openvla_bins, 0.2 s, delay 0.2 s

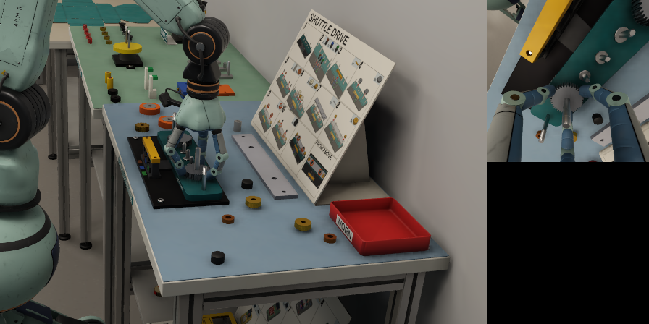R -88 11 1444, -9 91 41, 91 -9 40, 43, tips 0 -30 146, 24 14 146, -26 14 146. Base. Camera 639, 8 -91 -40

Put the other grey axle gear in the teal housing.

128 128 128 128 128 128 53 128 118 131 140 136 133 115 134 133 128 128 128
